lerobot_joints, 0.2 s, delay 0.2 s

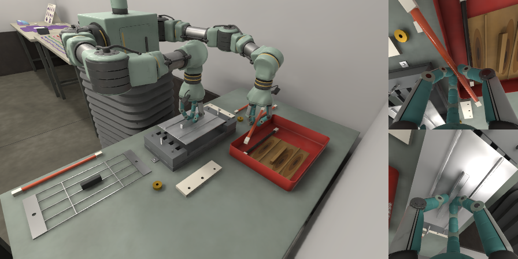R joints 92 25 -92 111 -123 107 63, 437 -67 109, -1 0 -100, -98 19 1, 4, tips 0 -18 146, 5 3 145, -5 3 145. L joints 91 9 -96 50 -118 104 14, 641 84 91, 0 0 -100, 100 10 0, 5, tips 0 18 146, 5 -4 145, -6 -4 145. Torso joints 341. Base. Camera 809 -618 525, -44 69 -58, 83 56 3
{"right_j1.pos": 92.0, "right_j2.pos": 24.8, "right_j3.pos": -92.1, "right_j4.pos": 110.9, "right_j5.pos": -122.6, "right_j6.pos": 106.9, "right_j7.pos": 63.3, "right_grip.pos": 3, "right_thumb_x.pos": 0.0, "right_thumb_y.pos": -18.5, "right_thumb_z.pos": 145.6, "right_index_x.pos": 4.5, "right_index_y.pos": 3.0, "right_index_z.pos": 145.4, "right_middle_x.pos": -4.7, "right_middle_y.pos": 3.3, "right_middle_z.pos": 144.8, "left_j1.pos": 90.9, "left_j2.pos": 9.0, "left_j3.pos": -96.0, "left_j4.pos": 50.4, "left_j5.pos": -118.3, "left_j6.pos": 103.5, "left_j7.pos": 14.5, "left_grip.pos": 4, "left_thumb_x.pos": 0.0, "left_thumb_y.pos": 18.0, "left_thumb_z.pos": 146.4, "left_index_x.pos": 4.7, "left_index_y.pos": -4.5, "left_index_z.pos": 145.3, "left_middle_x.pos": -6.4, "left_middle_y.pos": -4.4, "left_middle_z.pos": 144.5, "t1.pos": 341.5, "forward.pos": 0.0, "left.pos": 0.0, "turn_left.pos": 0.0}

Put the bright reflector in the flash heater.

{"right_j1.pos": 89.7, "right_j2.pos": 23.0, "right_j3.pos": -92.9, "right_j4.pos": 110.5, "right_j5.pos": -124.7, "right_j6.pos": 105.6, "right_j7.pos": 66.0, "right_grip.pos": 23, "right_thumb_x.pos": 0.0, "right_thumb_y.pos": 10.3, "right_thumb_z.pos": 127.6, "right_index_x.pos": -27.3, "right_index_y.pos": -16.1, "right_index_z.pos": 111.6, "right_middle_x.pos": 28.2, "right_middle_y.pos": -15.7, "right_middle_z.pos": 112.1, "left_j1.pos": 90.9, "left_j2.pos": 9.0, "left_j3.pos": -96.0, "left_j4.pos": 50.5, "left_j5.pos": -118.3, "left_j6.pos": 103.5, "left_j7.pos": 14.5, "left_grip.pos": 2, "left_thumb_x.pos": 0.0, "left_thumb_y.pos": 1.5, "left_thumb_z.pos": 138.4, "left_index_x.pos": -12.6, "left_index_y.pos": 7.1, "left_index_z.pos": 132.1, "left_middle_x.pos": 10.0, "left_middle_y.pos": 5.9, "left_middle_z.pos": 133.1, "t1.pos": 341.5, "forward.pos": 0.1, "left.pos": 0.2, "turn_left.pos": 0.0}
